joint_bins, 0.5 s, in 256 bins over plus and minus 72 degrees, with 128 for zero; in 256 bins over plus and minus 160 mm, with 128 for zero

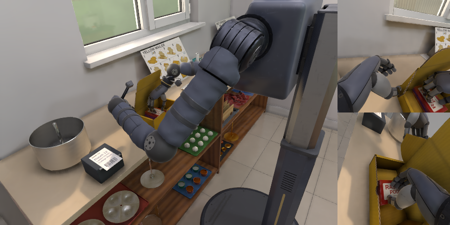R joints 41 14 -57 77 50 -55 -16, 551 27 839, 1 1 -100, 50 86 1, 28, tips 16 27 123, 21 69 125, 4 71 125, -12 74 122, -27 75 110. L joints 22 36 -27 86 73 -34 16, 614 176 919, 14 -72 -68, -99 -3 -17, 43, tips 14 -18 124, 21 -76 125, 4 -76 125, -12 -77 122, -28 -79 109. Torso joints 776. Base. Camera -154 756 1433, 56 -64 -52, -78 -62 -8

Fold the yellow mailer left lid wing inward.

128 128 128 128 128 128 128 91 128 127 128 128 128 128 128 128 128 128 128 128 128 128 128 127 125 126 134 114 127 141 120 130 129 128 128 128 128 128 128 128 128 128 128 128 128 128 128 128 128 128
